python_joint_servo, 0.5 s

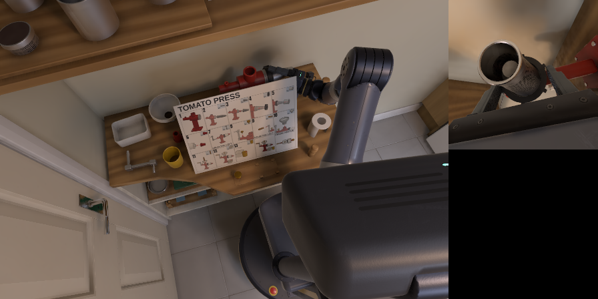R joints 25 54 94 -79 -83 -59, 587 -3 160, 61 79 0, 0 0 -100, 81. Torso joints 570. Base. Camera -21 281 974, 41 -4 -91, -25 -97 -7
arm.servo_j([0.433, 0.944, 1.644, -1.379, -1.451, -1.029])
arm.gripper.move(0.081)
torso.move(0.570)
base.move(0.000, 0.000, 0.000)

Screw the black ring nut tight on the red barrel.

arm.servo_j([0.427, 0.867, 1.638, -1.490, -1.326, -0.725])
arm.gripper.move(0.070)
